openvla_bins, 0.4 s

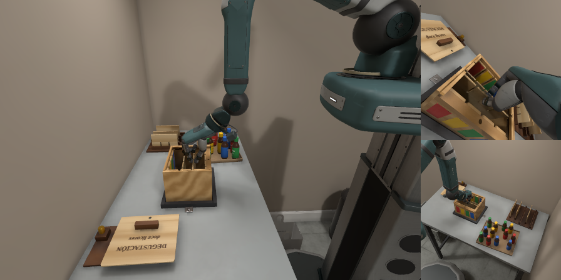R -58 66 671, -8 84 54, -100 -7 -4, 0, tips 15 38 124, 16 53 126, 6 44 71. Base. Camera 1254, -1 -91 -42

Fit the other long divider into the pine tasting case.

128 140 133 128 128 128 0 128 125 129 128 131 129 128 128 128 128 128 128
